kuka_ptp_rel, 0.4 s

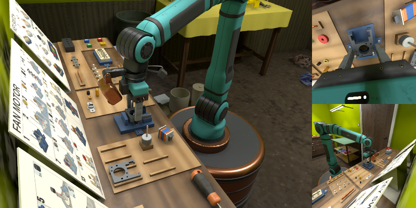R joints -14 -3 109 0 74 23, 603 132 48, 0 0 -100, 17 99 0, 62. Camera 964 728 565, -49 -66 -57, -82 56 7

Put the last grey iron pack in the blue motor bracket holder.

PTP_REL {A1 0.09, A2 -0.03, A3 -0.37, A4 0.00, A5 0.37, A6 -0.09}
GRIP(71.9)
